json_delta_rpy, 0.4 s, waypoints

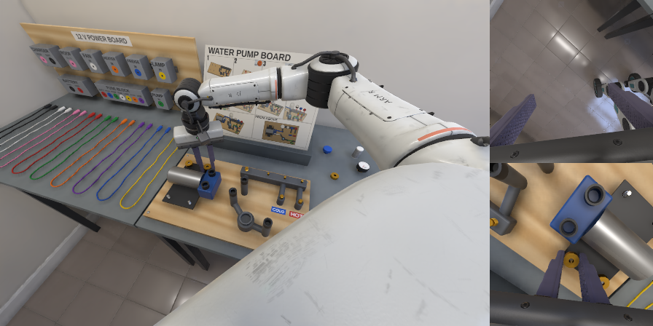R 525 -152 51, 0 0 -100, 33 94 0, 25. L 330 431 270, 0 0 -100, 0 -100 0, 128. Base. Head -34 49. Camera 134 -43 513, 54 -37 -76, -56 -83 0

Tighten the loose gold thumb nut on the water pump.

{"right": {"position": {"x": 0.7, "y": -0.6, "z": 0.0}, "rotation": {"roll": 0.0, "pitch": 0.0, "yaw": -53.9}, "grip": 0.00}, "left": {"position": {"x": 0.2, "y": -0.1, "z": 0.0}}, "base": {"forward": -0.1, "left": 0.0, "turn_left": 0.0}}
